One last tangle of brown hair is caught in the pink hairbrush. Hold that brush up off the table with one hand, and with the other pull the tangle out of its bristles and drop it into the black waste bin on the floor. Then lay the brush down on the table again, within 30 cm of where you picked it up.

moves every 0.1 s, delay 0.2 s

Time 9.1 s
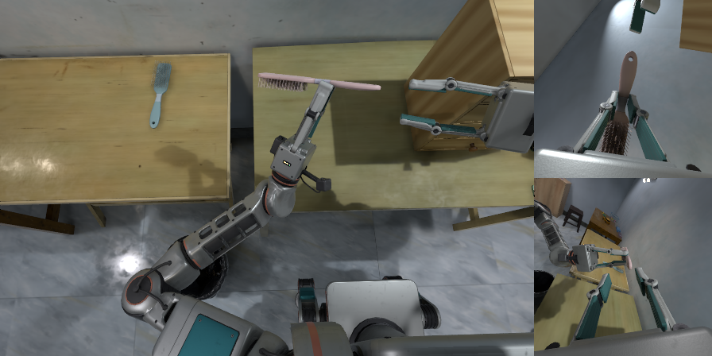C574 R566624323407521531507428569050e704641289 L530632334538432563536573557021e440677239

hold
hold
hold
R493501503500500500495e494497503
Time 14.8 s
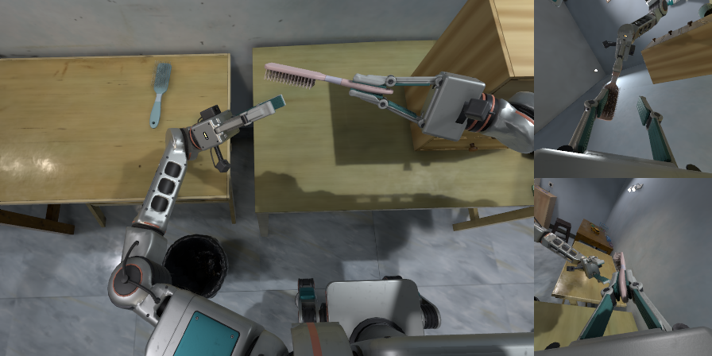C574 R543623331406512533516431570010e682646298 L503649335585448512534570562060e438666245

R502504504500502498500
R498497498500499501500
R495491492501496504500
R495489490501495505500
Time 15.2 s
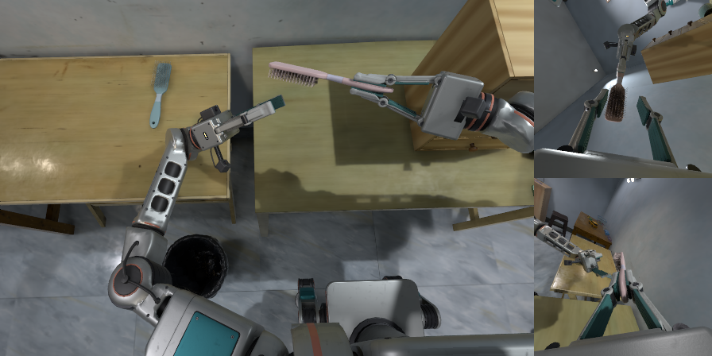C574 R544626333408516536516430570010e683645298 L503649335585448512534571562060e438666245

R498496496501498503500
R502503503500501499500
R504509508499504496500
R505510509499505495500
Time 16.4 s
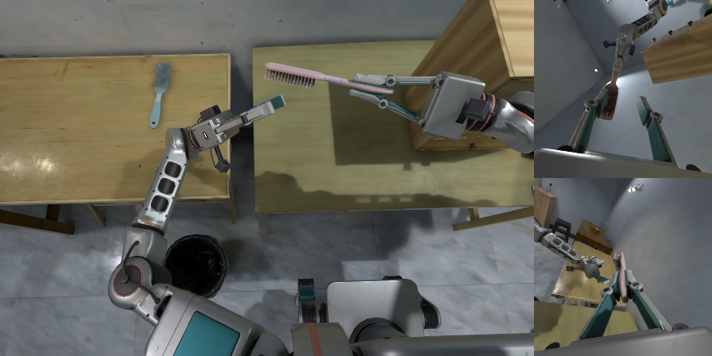C574 R543623331406512533516430570010e682646298 L503649335585448512534570562060e438666245

R502504504499502498500
R498498498500499501500
R497495496
hold
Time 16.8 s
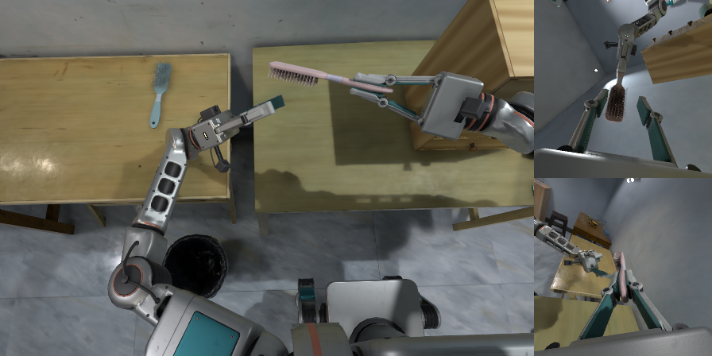C574 R544626333408515536516431570010e682645298 L503649335585448512534570562060e438666245

R499498498
R500499499
hold
hold
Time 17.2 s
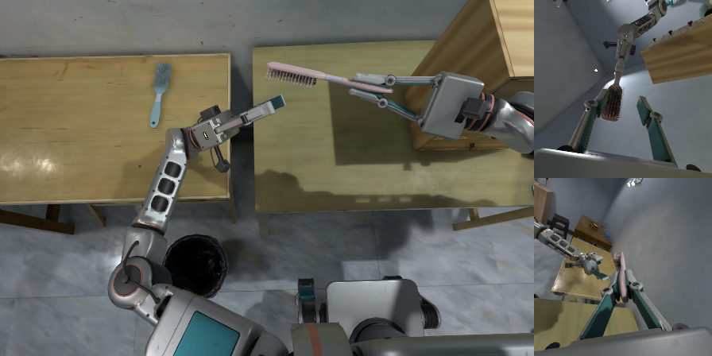C574 R543625332407514535516430570010e682645298 L503649335585448512534570562060e438666245

R498496496494498505500
R497493494490498508500
R499497497496498504500
R502504503506500497500
R505509508514502491500
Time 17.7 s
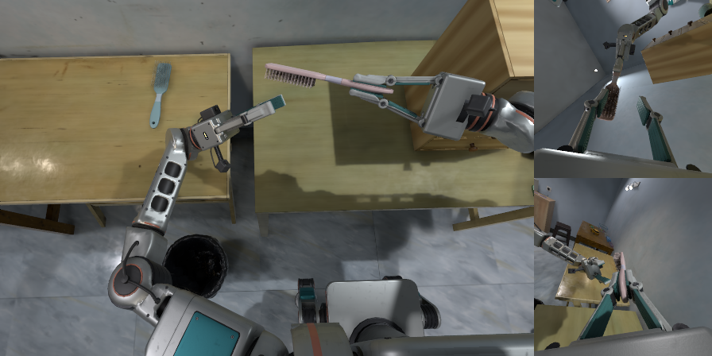C574 R543623331406512533518436575010e681647298 L503649335585448512534570562060e438666245

R505510509515502490500
R502505504506501495500
R498497497495499503500e499501500
R496491492486498509500
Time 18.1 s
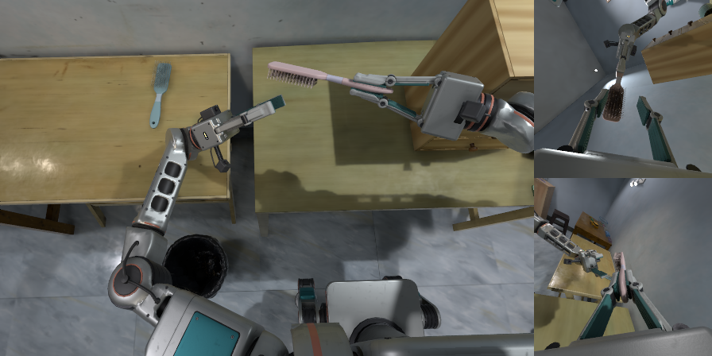C574 R544626333408515536513426565010e683645298 L503649335585448512534570562060e438666245

R495489491485498511500
R498496496494499505500
R501504503505501497500
R504509508514502491500
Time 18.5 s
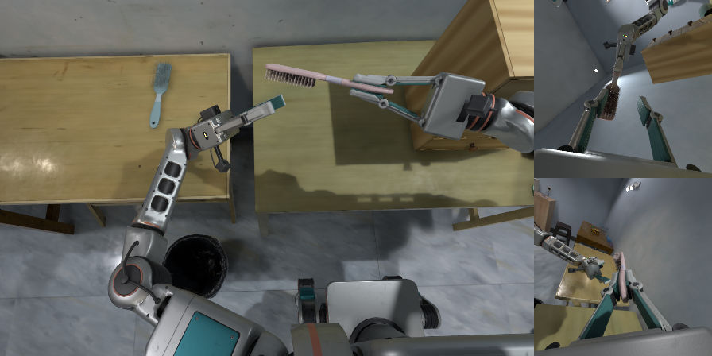C574 R543623331406511532518436575010e682647298 L503649335585448512534570562060e438665245

R505510509515502490500
R503504504506501495500
R499497497495499503500
R496490492486498509500
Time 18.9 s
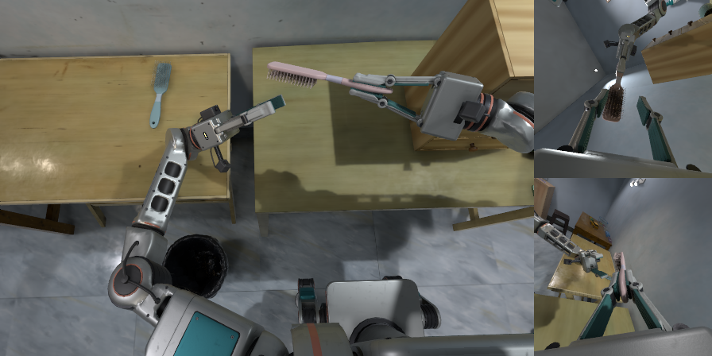C574 R544626333408515536513426565010e683645298 L503649335585448512534570562060e438665245

R495489491485498511500
R498495497494499505500
R501504503505501497500
R504509508514502491500
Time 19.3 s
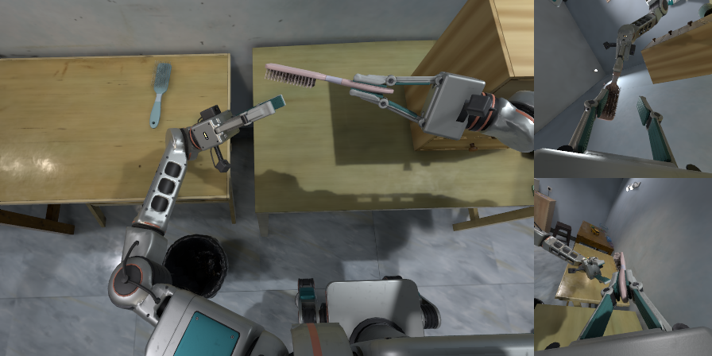C574 R543623331406512532518436575010e682647298 L503649335585448512534570562060e438666245

R505510509515502490500
R502504504506501495500
R499497498496500502500
R498495495493499505500
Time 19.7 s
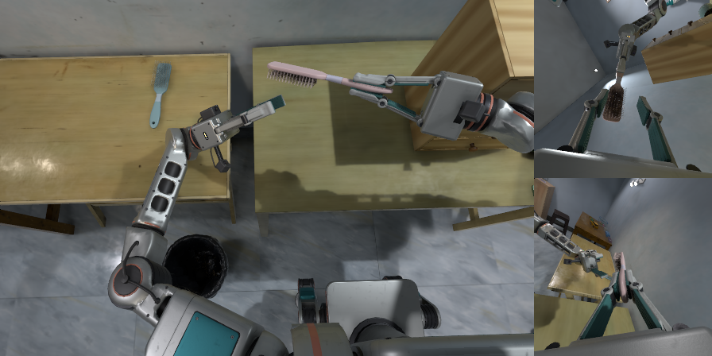C574 R544626333408515536514426566010e683645298 L503649335585448512534570562060e438665245

hold
hold
hold
hold
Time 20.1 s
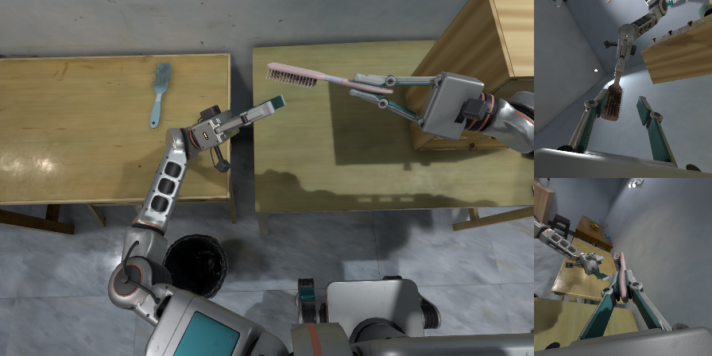C574 R543625332407513534516430570010e682646298 L503649335585448512534570562060e438666245

R497494496493499504500e498502501
R496491493489498507500e496506501
R497496497495499503500
R501505504505501496500
R505511510514503490500
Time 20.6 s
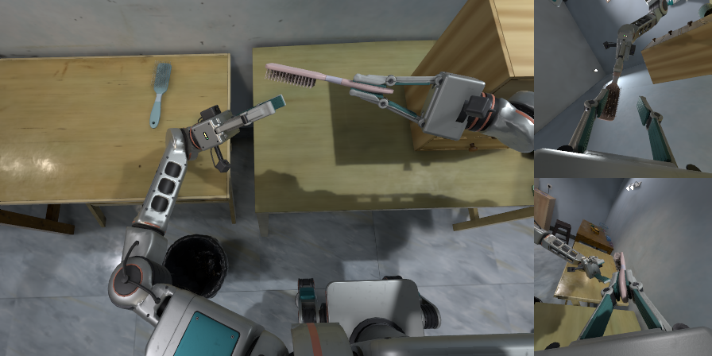C574 R543623331406512533517435574010e682647298 L503649335585448512534570562060e438666245

R507512512515503489500
R503504504506502495500
R498496496495499503500
R495489490486498510500
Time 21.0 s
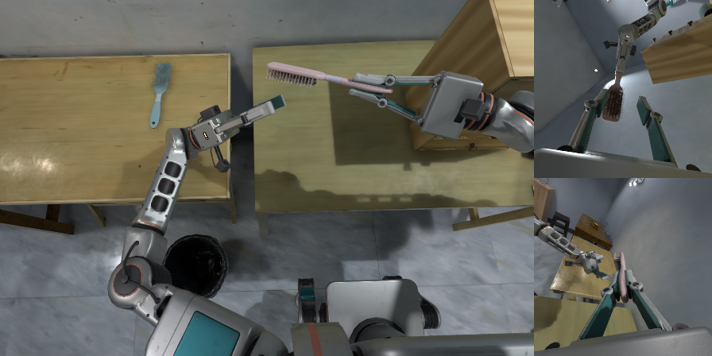C574 R544626333408515536514427567010e683644298 L503649335585448512534570562060e438666245

R494487489485497512500
R498495496494499506500
R502504503505501497500
R506511510514502490500
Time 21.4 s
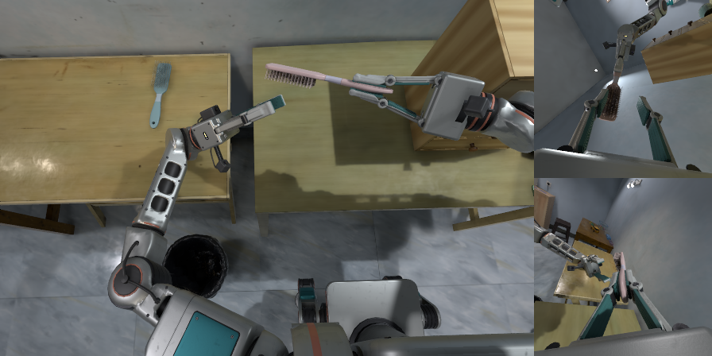C574 R543624331406513533517435574010e681647298 L503649335585448512534570562060e438666245

R506512511515503488500
R503505505506501495500
R498497497496499503500
R497494495492499506500
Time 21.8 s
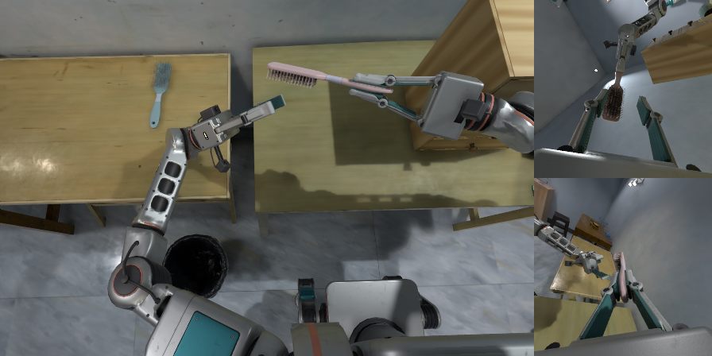C574 R544626333408515536514427567010e683644298 L503649335585448512534570562060e438666245

hold
hold
hold
hold
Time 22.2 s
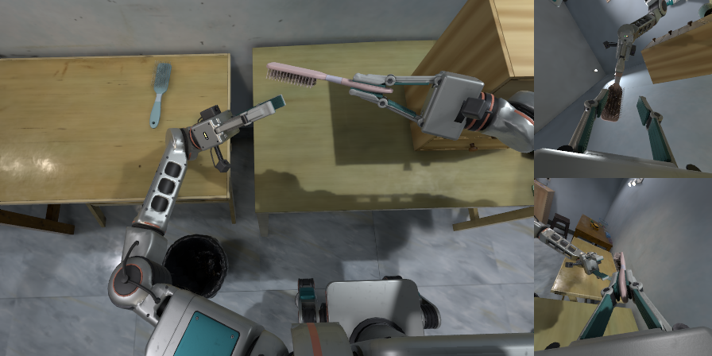C574 R543625332407514535516431570010e682646298 L503649335585448512534570562060e438666245

R497492493494497506500
R495486488490495510500
R498493494496497505500e500504500
R503507505507502495500e505490500
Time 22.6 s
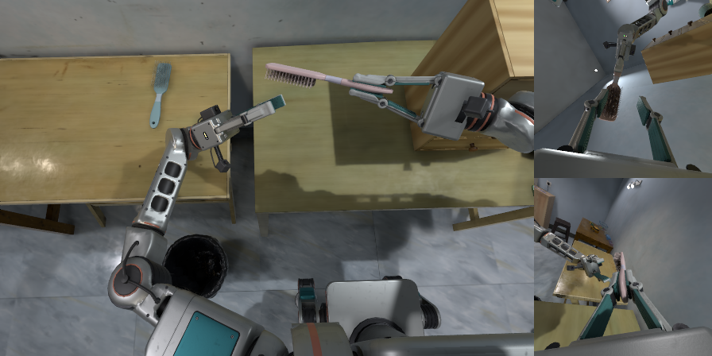C574 R543623331406512533517434573010e682646298 L503649335585448512534570562060e438666245

R508518516515505487500
R510519518517506485500
R505508508507502494500
R497494494495498505500
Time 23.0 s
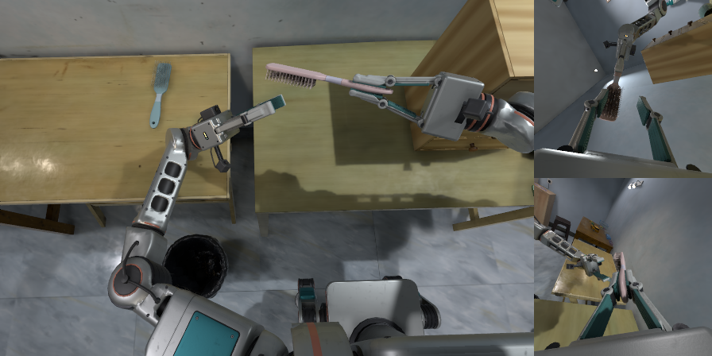C574 R543625332407514535515428568010e682645298 L503649335585448512534570562060e438666245

R492483484485495513500
R491479482483494515500
R496491493493498507500
R503506506505502496500
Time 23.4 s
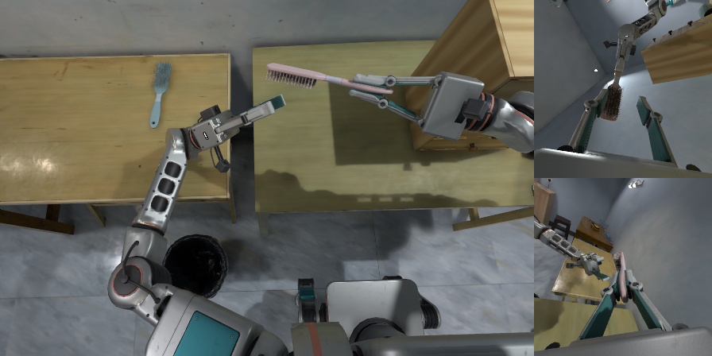C574 R543624331406512533516432572010e683645298 L503649335585448512534570562060e438666245

R508518516515505487500
R510519518517506484500
R504508507507502493500
R498495495496499503500
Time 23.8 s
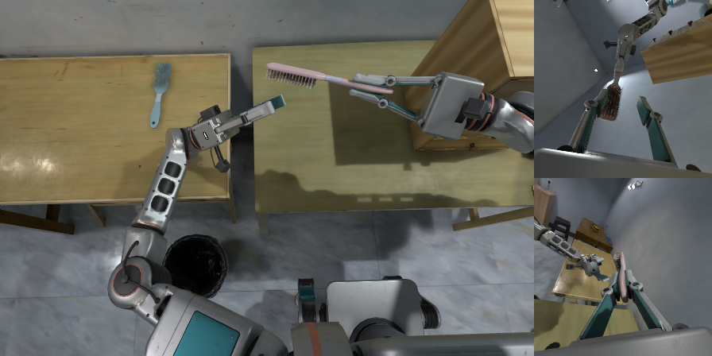C574 R544626332407514535515428568010e682646298 L503649335585448512534570562060e438666245

R495491491491497507500
R496493494494498506500
hold
hold
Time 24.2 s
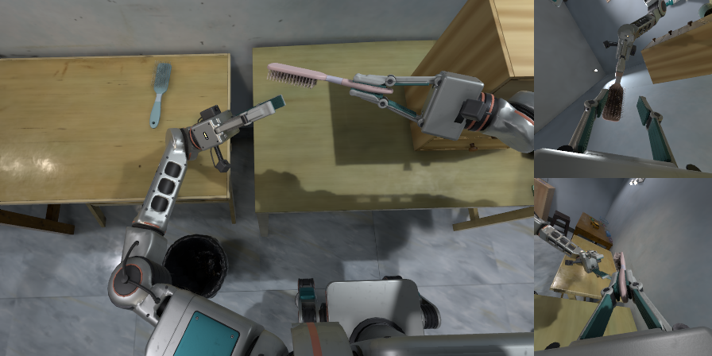C574 R543625332407515534515429569010e683644298 L503649335585448512534570562060e438666245

hold
R496493490511494500500
R493488482521490499500
R494488483520490499500
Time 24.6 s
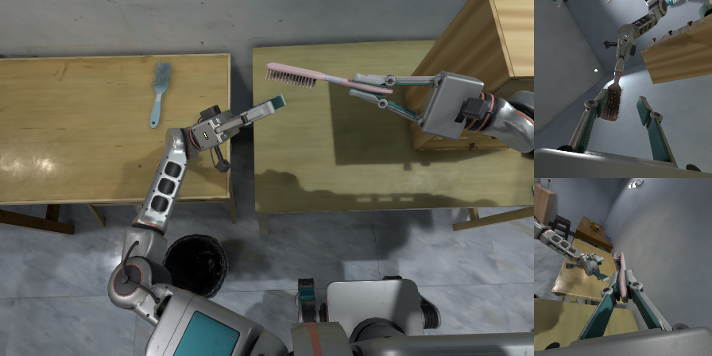C574 R543625332407513534515430570010e682646298 L503649335585448512534570562060e438666245

R498495493512496498500
R508511515503506494500e504491499
R515524532500515489500
R515522531499515490500
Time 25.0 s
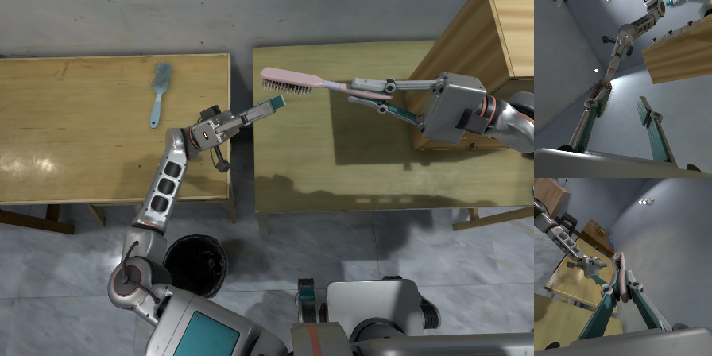C574 R541622327404509528508418556010e683643298 L503649335585448512534570562060e438666245

R508510516499508495500
R495491489500495504500
R485478469501486510500
R486478469502485510500
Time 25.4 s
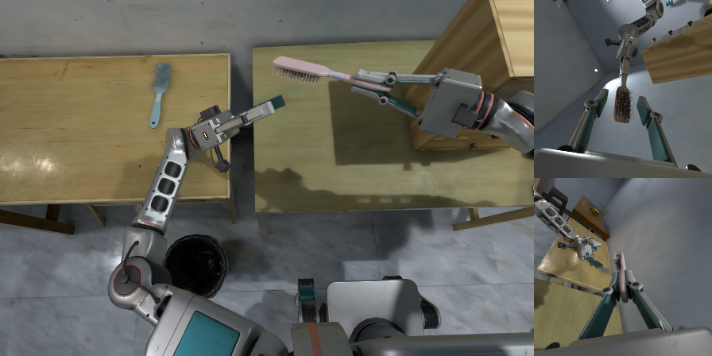C574 R545628335410518540508417556010e684640298 L503649335585448512534570562060e438666245

R493488484501492506500
R506507512500505497500
R514521530497514492500
R510515522488512497500
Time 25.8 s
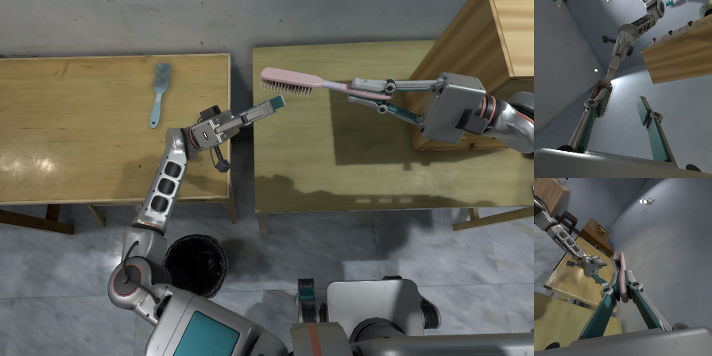C574 R542622328404509528508417556010e684642298 L503649335585448512534570562060e438666245

R501501503480505506500
R496494492482500509500
hold
R498498497496499503500
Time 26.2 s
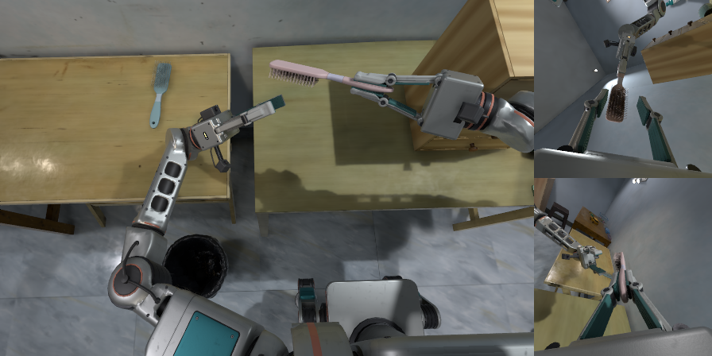C574 R544626333408515536513426566010e683644298 L503649335585448512534570562060e438666245

hold
hold
hold
R495494488521492497500e506484499
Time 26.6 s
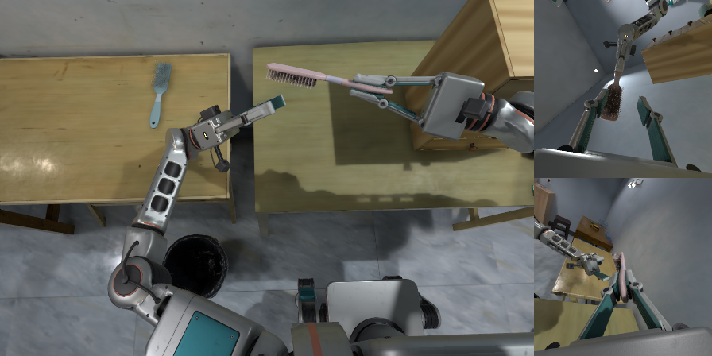C574 R543625332407514534516431570010e682646298 L503649335585448512534570562060e438666245

R491490478538485494500e510470498
R492489478537486494500
R498496491521493495500
R509510519507508493500
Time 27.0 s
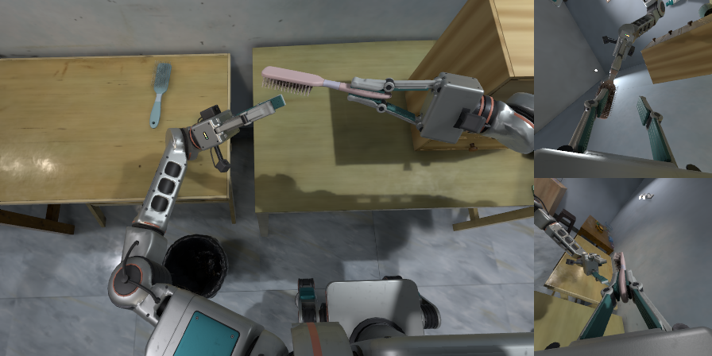C574 R541623327404510528506415552010e683642298 L503649335585448512534570562060e438666245

R519520543501519490500
R518518541500519491500
R510508522500511496500
R494493485500494503500
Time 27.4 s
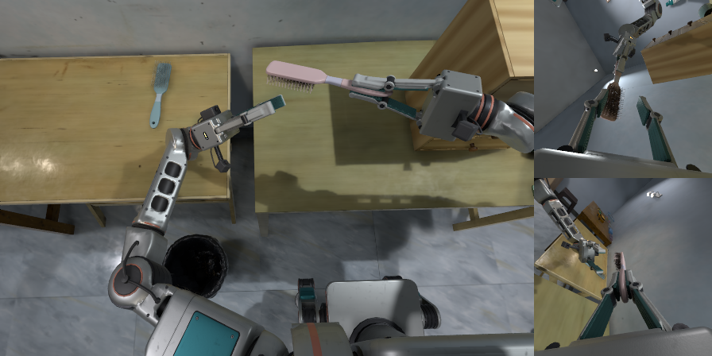C574 R544626334408515537502409542010e685638297 L503649335585448512534571562060e438666245

R482481458501481509500
R483480459501481509500
R491489479500490505500
R506506515500506497500
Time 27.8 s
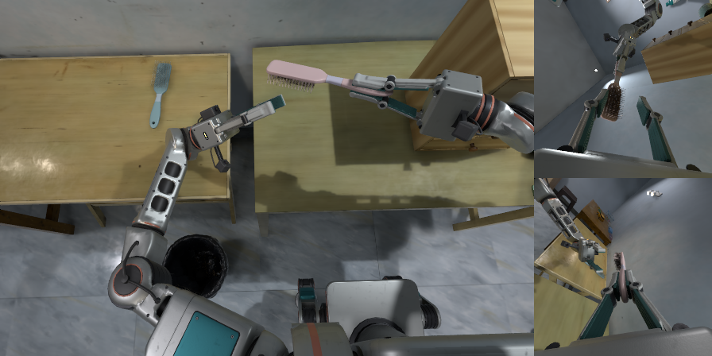C574 R542624329406512531502409541010e685638297 L503649335585448512534570562060e438666245

R518519541499519492500
R519518541499519492500e501499500
R511508522500511496500e500498500
R494493486500494503500e501497500
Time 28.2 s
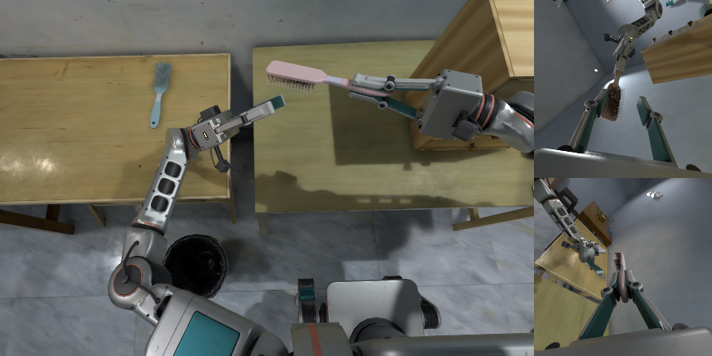C574 R544626334408515537502409542010e685638297 L503649335585448512534570562060e438666245

R482481459501481509500
R482481459501481509500
R491489479500490505500
R506506514500506497500
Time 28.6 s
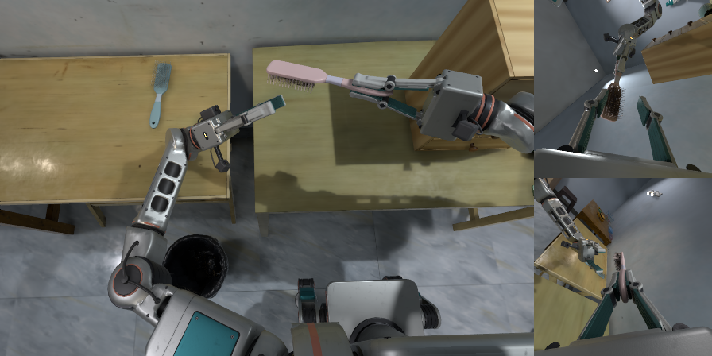C574 R542624329406512531502409542010e685638297 L503649335585448512534570562060e438666245

R517518539496518493500
R513513530480516501500
R501501505464508513500
R494494490467502516500
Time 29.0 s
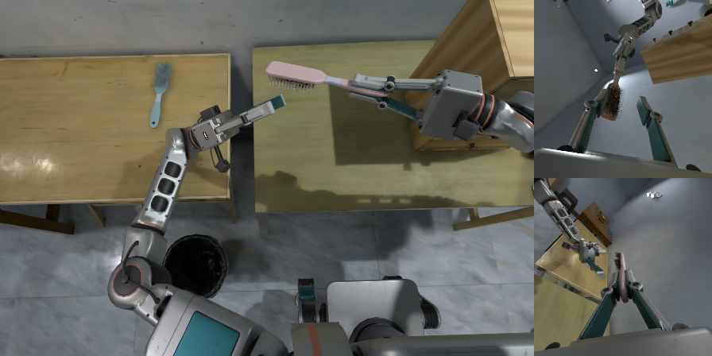C574 R544626333408515536502410544010e685638297 L503649335585448512534570562060e438666245

R495495490480500511500
hold
hold
L500500500
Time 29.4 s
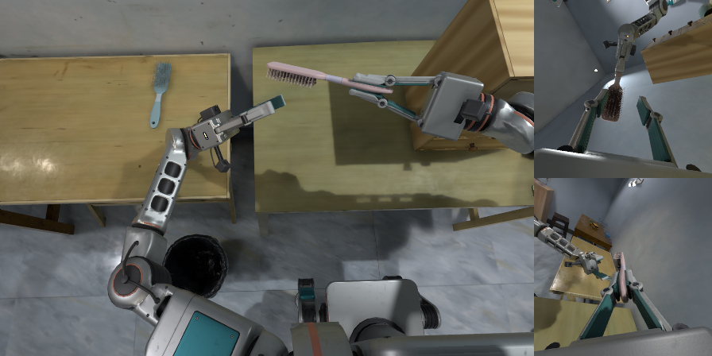C574 R543625332407513535516430569010e682647298 L503649335585448512534570562060e438666245

hold
R497496492509495499500
R491488478525486497500e507477499
R490485473531483497500
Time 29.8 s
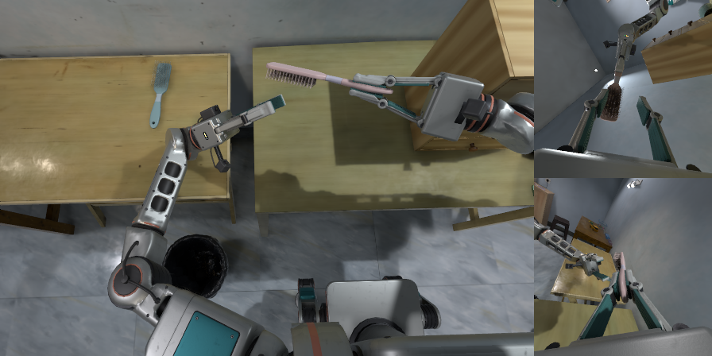C574 R543625332407513535516430570010e682647298 L503649335585448512534570562060e438666245

R493487480524488498500
R503502504511500495500
R516520534502515490500
R523528551499524487500
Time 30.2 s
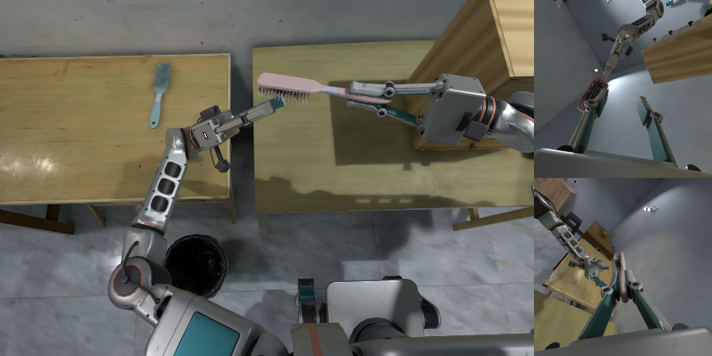C574 R540621325403508523505413549010e684640298 L503649335585448512534570562060e438666245

R520522542499521490500
R508507517500509496500
R490488479500491505500
R478473451501477512500e499500500
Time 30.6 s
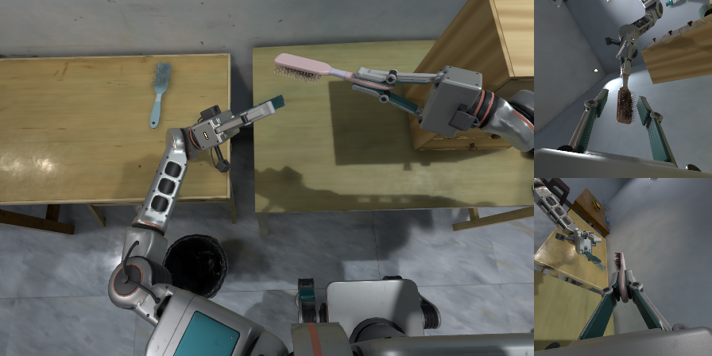C574 R546628338412519543504412548010e684639297 L503649335585448512534570562060e438666245

R479473453501478512500
R489483474
R505506511500505498500
R520525544499520490500
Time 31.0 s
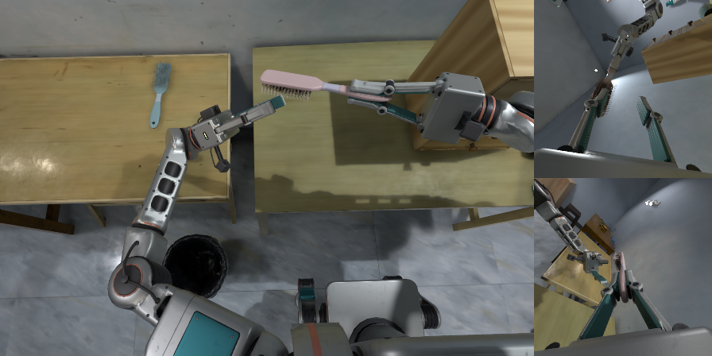C574 R541622326404510525503412548010e684639297 L503649335585448512534570562060e438666245

R524527550499524488500
R517517535499517492500
R501498501500501500500
R484480465501484508500
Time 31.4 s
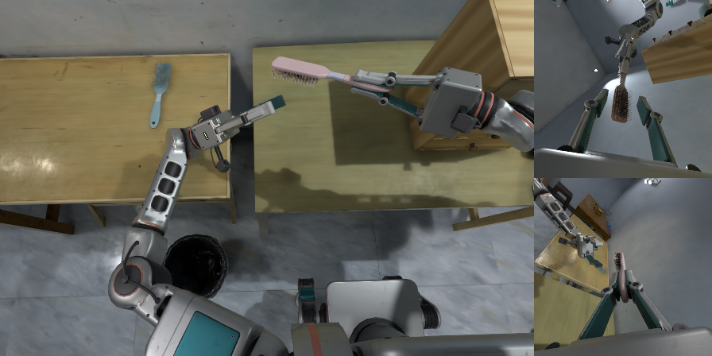C574 R546628337410518541504412548010e685639297 L503649335585448512534571562060e438666245

R477471449501476513500e499500501
R482476460501481511500
R495492488500494504500
R511514525500511494500
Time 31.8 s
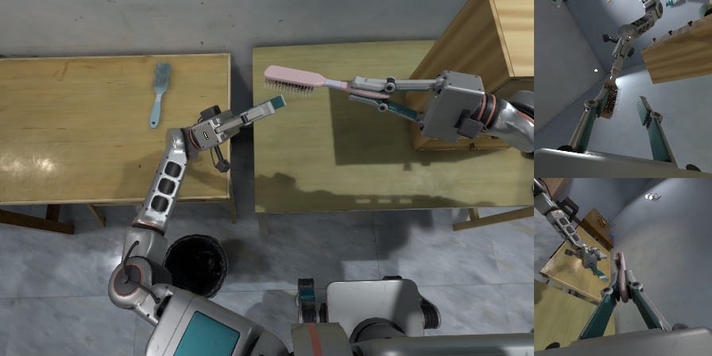C574 R542623327405511527503412548010e684639297 L503649335585448512534570562060e438666245

R521526547496522489500
R514516532483517498500
R500499503471506511500
R493491487473499515500
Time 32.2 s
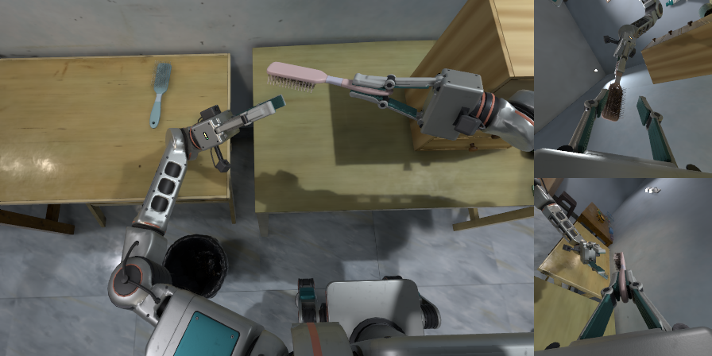C574 R544627334408517537504413549010e685639297 L503649335585448512534570562060e438666245

R494493488
hold
hold
hold
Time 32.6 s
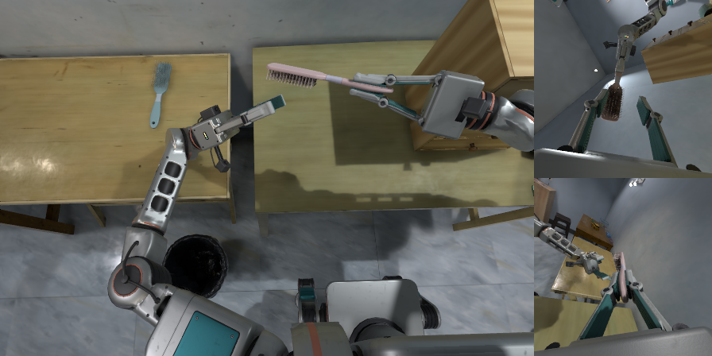C574 R543625332407514534515430570010e682645298 L503649335585448512534570562060e438666245

hold
R501486507520502499500
R502472512541503498500
R501458508557502498500
R500460499558500496500
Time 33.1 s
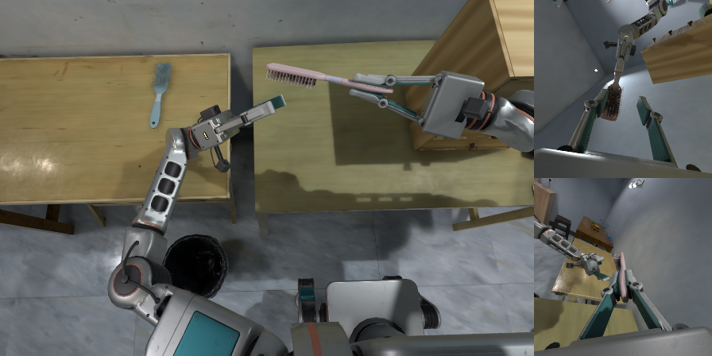C574 R543624332407513534515428567010e682646298 L503649335585448512534570562060e438666245

R498497492538496487500e509475498
R498534491515495478500e512457496
R499530496503497485500e508470497
R500500501502500499500e500497500
